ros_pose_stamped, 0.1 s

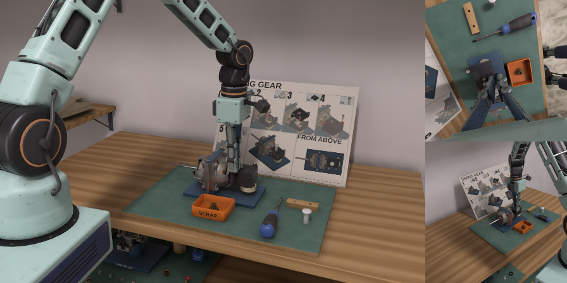R 505 -217 119, 3 -1 -100, -100 7 -3, 7. Base. Camera -453 -464 533, 90 29 -34, 30 -95 0
pose: {position: {x: 0.5047, y: -0.2169, z: 0.1187}, orientation: {x: -0.682, y: 0.731, z: -0.013, w: 0.009}}
gripper: {position: 0.0072}
base: {forward: 0.0000, left: 0.0000, turn_left: 0.000}

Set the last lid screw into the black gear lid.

pose: {position: {x: 0.5038, y: -0.2164, z: 0.1187}, orientation: {x: -0.682, y: 0.731, z: -0.013, w: 0.009}}
gripper: {position: 0.0222}
base: {forward: -0.0001, left: 0.0000, turn_left: 0.000}
